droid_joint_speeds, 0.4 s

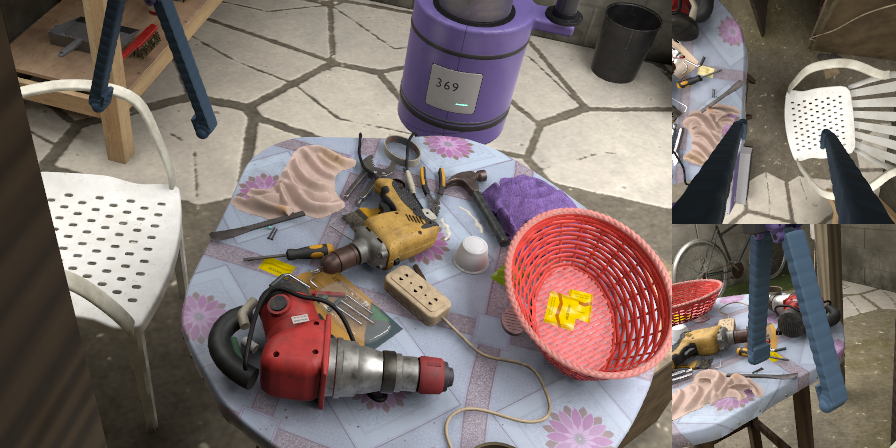R joints 39 44 75 0 60 -39, 675 -517 144, 0 0 -100, 0 -100 0, 190. Torso joints 74. Camera 1755 91 1047, -71 -15 -69, -28 96 8

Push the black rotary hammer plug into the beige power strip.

[-0.23, -0.17, 0.32, -0.12, -0.33, 0.02, 0.02, 0.000]
